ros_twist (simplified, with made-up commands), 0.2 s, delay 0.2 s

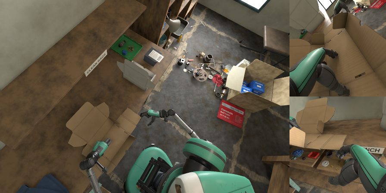R 370 -288 773, 16 69 -70, 98 -4 18, 66, tips 15 6 125, 24 87 126, 7 87 126, -10 40 66, -21 39 59. L 496 40 815, 3 -3 -100, -4 100 -3, 96, tips 15 13 122, 24 -106 124, 7 -106 125, -10 -40 66, -22 -39 59. Base. Camera 352 21 1965, 10 -38 -92, -83 -54 13

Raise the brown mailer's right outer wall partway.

right_twist: {linear: {x: 0.003, y: 0.064, z: 0.179}, angular: {x: 0.00, y: 0.00, z: 0.00}}
right_gripper: {position: 0.066}
right_thumb: {thumb_x: 0.000, thumb_y: 0.000, thumb_z: 0.000}
right_index: {index_x: 0.000, index_y: 0.000, index_z: 0.000}
right_middle: {middle_x: 0.000, middle_y: 0.000, middle_z: 0.000}
right_ring: {ring_x: 0.000, ring_y: 0.000, ring_z: 0.000}
right_little: {little_x: 0.000, little_y: 0.000, little_z: 0.000}
left_twist: {linear: {x: 0.000, y: 0.000, z: 0.000}, angular: {x: 0.00, y: 0.00, z: 0.00}}
left_gripper: {position: 0.089}
left_thumb: {thumb_x: 0.000, thumb_y: 0.000, thumb_z: 0.000}
left_index: {index_x: 0.000, index_y: 0.000, index_z: 0.000}
left_middle: {middle_x: 0.000, middle_y: 0.000, middle_z: 0.000}
left_ring: {ring_x: 0.000, ring_y: 0.000, ring_z: 0.000}
left_little: {little_x: 0.000, little_y: 0.000, little_z: 0.000}
cmd_vel: {linear: {x: 0.000, y: 0.000}, angular: {z: 0.00}}
